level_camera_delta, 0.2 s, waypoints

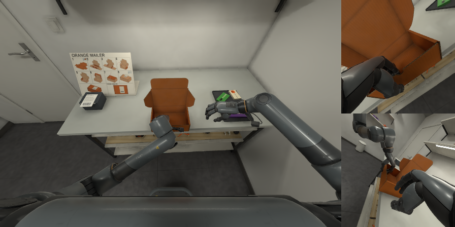R 223 497 356, -32 94 9, -90 -34 28, 30, tips 17 24 123, 26 70 125, 6 70 124, -15 70 121. L -28 583 343, -1 100 -2, 2 -2 -100, 16, tips 17 -32 123, 25 -63 124, 6 -66 124, -14 -64 121. Base. Head 0 52. Camera 1444, 0 79 62, 100 0 0

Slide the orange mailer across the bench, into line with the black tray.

R500500501500501501499t500500500i500500500m500500500r500500500 L499500500500500500497t500500500i500501500m500505500r500503500 B500500500 E497496
